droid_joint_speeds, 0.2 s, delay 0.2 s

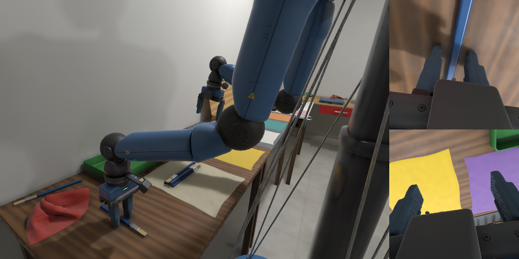R joints -3 -1 119 0 -110 -87, 441 -196 223, 14 1 -99, 99 0 14, 94. L joints 18 3 77 0 -80 -18, 423 326 13, 0 0 -100, 0 -100 0, 33. Torso joints 806. Base. Camera -2 626 456, 50 -80 -32, -84 -54 4

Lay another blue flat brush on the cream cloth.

[0.00, 0.00, 0.00, 0.00, 0.00, 0.00, 0.00, 0.00, 0.00, 0.00, 0.00, 0.00, 0.00, 1.00, 0.000, 0.000, 0.000, 0.00]
